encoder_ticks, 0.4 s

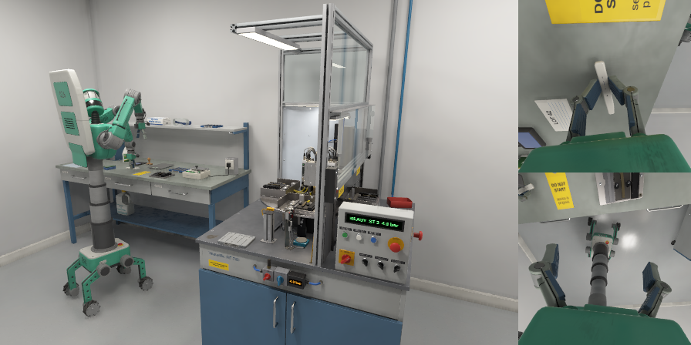R joints 149 -7 49 93 -21 -63 59, 412 33 425, 0 0 -100, -4 -100 0, 116. L joints 124 1 -8 107 21 -18 -88, 469 345 124, 1 0 -100, -89 -45 0, 14. Torso joints 423. Base. Camera -998 -2532 781, 73 65 -23, 66 -75 0
3742,1971,2600,3101,1807,1332,2714,116,3463,2057,1958,3271,2284,1848,1047,14,423,0,0,2048

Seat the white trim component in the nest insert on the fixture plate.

3736,2054,2513,3138,1783,1349,2693,116,3566,1984,1906,3298,2373,1735,1173,9,422,0,0,2048
